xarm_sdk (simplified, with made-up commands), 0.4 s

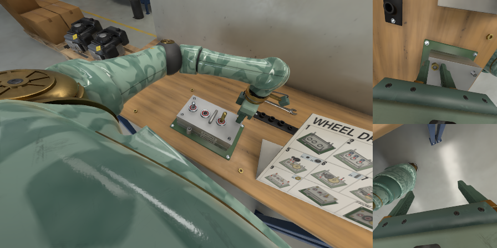R 120 -527 129, 0 -1 -100, 1 -100 1, 110. L 464 51 107, 0 0 -100, -99 -14 0, 27. Base. Head 40 60. Camera 106 43 539, 38 32 -87, 64 -77 0
right.set_servo_cartesian([119.9, -526.5, 129.5, 179.6, 0.1, 0.4])
right.set_gripper_position(850)
left.set_servo_cartesian([463.9, 51.2, 107.3, -179.9, -0.3, -81.7])
left.set_gripper_position(209)
base.move(0.0, 0.0, 0.0)
head.move(40.0, 60.1)

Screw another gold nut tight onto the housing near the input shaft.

right.set_servo_cartesian([120.2, -526.7, 129.4, 179.6, 0.1, 0.4])
left.set_servo_cartesian([464.0, 51.1, 112.8, -179.9, -0.3, -81.7])
base.move(0.2, 0.0, 0.0)
